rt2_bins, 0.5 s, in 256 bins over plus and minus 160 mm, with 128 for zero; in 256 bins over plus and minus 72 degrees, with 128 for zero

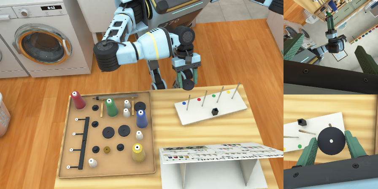R 480 -183 185, 49 -11 -86, -19 -98 2, 57. L 616 183 317, -27 -89 -38, 50 -46 73, 110. Base. Camera 954 -587 1008, -52 20 -83, 44 89 -6

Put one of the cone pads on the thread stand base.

0 158 120 114 130 128 128 145 128 128 128 128 128 128 0 128 128 128
